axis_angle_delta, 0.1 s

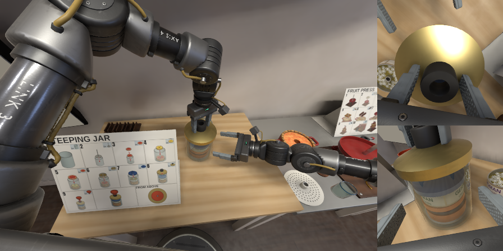R 494 -96 112, 32 91 -26, 94 -33 0, 110. L 523 -9 182, 0 0 -100, -63 77 0, 60. Base. Head 5 45. Camera 131 7 579, 70 6 -71, 9 -100 0

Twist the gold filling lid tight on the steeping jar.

right position: 0.0 0.0 0.0
left position: 0.0 0.1 0.1; rotation: 0.00 0.00 1.00 30.5
base: 0.0 0.0 0.0
